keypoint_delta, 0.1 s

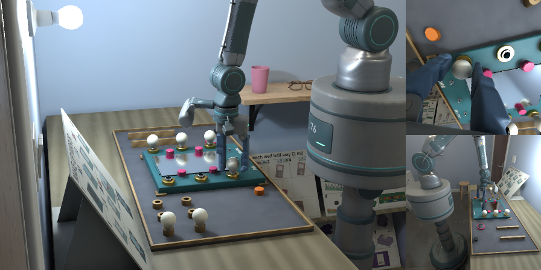R 68 600 1433, 0 100 0, -97 0 26, 45. Base. Camera 663, 0 34 94, 100 -1 0

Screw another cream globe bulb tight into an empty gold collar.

R499499490501500530499500471 B500500500
